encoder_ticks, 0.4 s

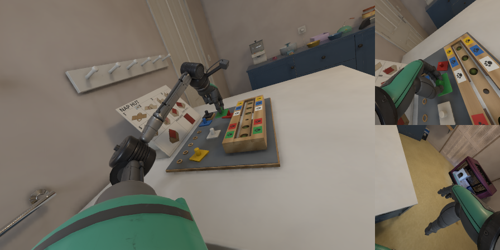R joints 144 27 -63 101 -92 114 -109, 475 -43 259, 0 0 -100, 100 0 0, 96, tips 15 -12 123, 21 106 124, 4 106 125, -13 107 122, -28 104 102. L joints 104 93 -54 82 63 -84 38, 499 682 97, 5 1 -100, -59 -81 -4, 10, tips 15 -32 124, 24 -58 125, 6 -57 125, -10 -40 59, -21 -39 53. Torso joints 62. Base. Head 72 11. Camera 217 89 291, 20 93 -30, 87 -31 -38
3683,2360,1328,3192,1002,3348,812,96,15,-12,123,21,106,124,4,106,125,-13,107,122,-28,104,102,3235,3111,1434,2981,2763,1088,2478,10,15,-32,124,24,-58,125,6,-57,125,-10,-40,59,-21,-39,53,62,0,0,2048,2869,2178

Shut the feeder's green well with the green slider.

3683,2360,1328,3192,1002,3348,812,96,15,-12,123,21,106,124,4,106,125,-13,107,122,-28,104,102,3210,3126,1433,3164,2764,1106,2656,0,15,-45,120,23,-52,123,5,-51,123,-10,-41,57,-21,-40,52,62,0,0,2048,2868,2178
